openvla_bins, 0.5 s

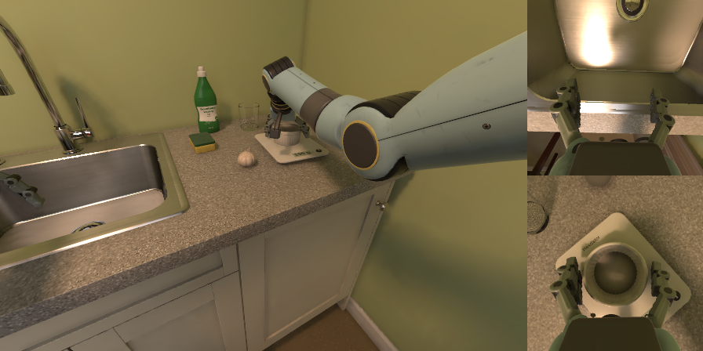R 78 -136 704, 18 41 90, 95 15 -26, 104. L -468 71 371, 0 85 53, 88 -25 40, 104. Camera 1208, 0 -85 -53

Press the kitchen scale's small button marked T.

128 103 111 128 128 128 253 128 128 128 128 128 128 255
